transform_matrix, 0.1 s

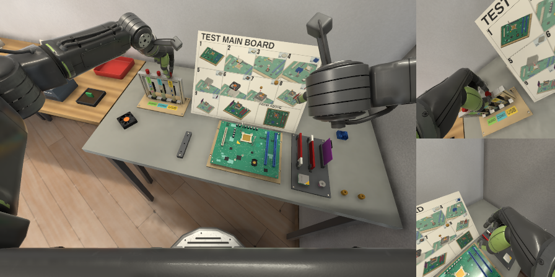R 420 -246 273, 56 9 -82, 23 -97 5, 19, tips 15 23 125, 15 70 125, 6 44 74, -10 40 66, -21 39 60. L 674 144 153, 0 0 -100, -97 25 0, 1, tips 15 -36 124, 16 -60 125, 7 -45 63, -10 -43 56, -22 -42 51. Base. Head 0 56. Camera 94 0 584, 56 0 -83, 0 -100 0
right matrix: 0.796 0.235 0.558 0.420 0.224 -0.971 0.089 -0.246 0.563 0.054 -0.825 0.273; gripper: 0.019; thumb: 0.015 0.023 0.125; index: 0.015 0.070 0.125; middle: 0.006 0.044 0.074; ring: -0.010 0.040 0.066; little: -0.021 0.039 0.060
left matrix: -0.251 -0.968 0.001 0.674 -0.968 0.251 0.000 0.144 -0.001 -0.001 -1.000 0.153; gripper: 0.001; thumb: 0.015 -0.036 0.124; index: 0.016 -0.060 0.125; middle: 0.007 -0.045 0.063; ring: -0.010 -0.043 0.056; little: -0.022 -0.042 0.051
base: 0.000 0.000 0.000
head: 0.000 0.979

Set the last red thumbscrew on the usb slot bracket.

right matrix: 0.795 0.235 0.559 0.420 0.223 -0.971 0.090 -0.246 0.563 0.053 -0.825 0.273; index: 0.014 0.070 0.125; middle: 0.006 0.044 0.073; little: -0.021 0.039 0.059
left matrix: -0.251 -0.968 0.001 0.674 -0.968 0.251 0.000 0.143 0.000 -0.001 -1.000 0.153; gripper: 0.000; thumb: 0.016 -0.038 0.123; index: 0.016 -0.058 0.124; middle: 0.007 -0.045 0.065; ring: -0.010 -0.043 0.057
